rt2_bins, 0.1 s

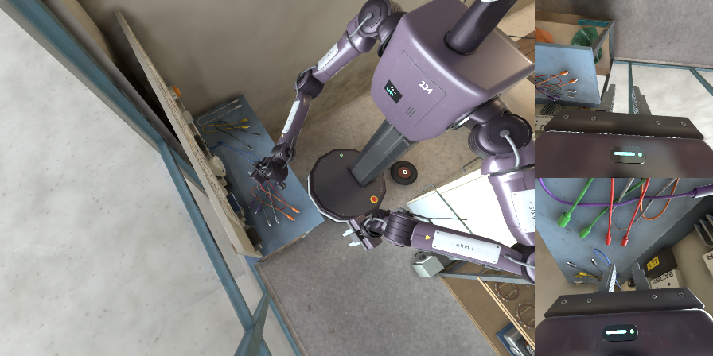R 573 -174 92, 25 -54 -80, 91 42 -1, 30. L 407 270 165, 30 0 -96, 0 100 0, 30. Base. Camera 677 209 1125, -12 -29 -95, -87 50 -4

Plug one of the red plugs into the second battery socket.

0 130 132 118 129 127 112 186 128 129 128 128 128 128 186 128 128 128
